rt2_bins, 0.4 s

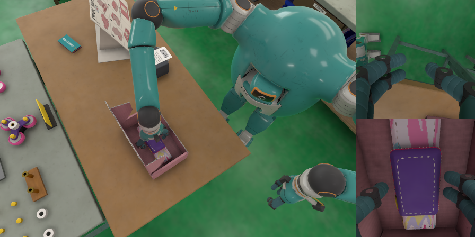R 536 -186 843, 0 -1 -100, -98 22 0, 71, tips 0 -44 145, 12 44 146, -12 44 146. L 414 258 955, 7 -1 -100, 100 0 7, 24, tips 0 21 145, 12 -20 146, -12 -20 147. Base. Camera 700 46 1678, -33 -25 -91, -68 73 5

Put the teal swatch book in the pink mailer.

0 127 128 150 128 128 128 111 128 128 128 128 128 128 128 128 128 128 128 128 128 128 128 205 128 128 128 128 128 128 128 128 128 128 128 128
